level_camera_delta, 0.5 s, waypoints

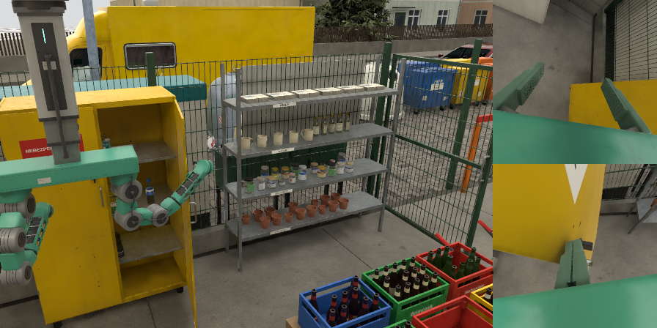R -356 973 2190, -49 64 59, 77 -1 64, 0. L -1218 1114 1783, -70 71 8, -25 -36 90, 104. Base. Camera 2238, 0 36 93, 100 0 0

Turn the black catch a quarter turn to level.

R375500493499502500500 L500500500500500500500 B500500500
